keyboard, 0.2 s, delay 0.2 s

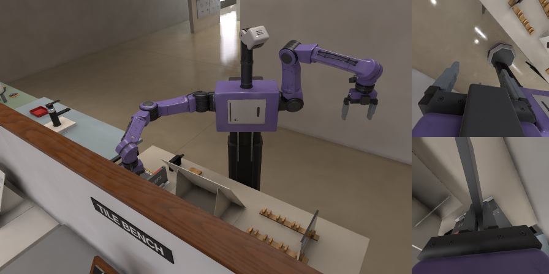R -381 908 970, 0 100 -1, -88 0 -48, 16. L 610 658 1068, 0 100 0, -100 0 10, 94. Base. Camera 1157, -4 56 83, 100 6 0

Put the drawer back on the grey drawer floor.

R> a35 f7 w26 q7 x16
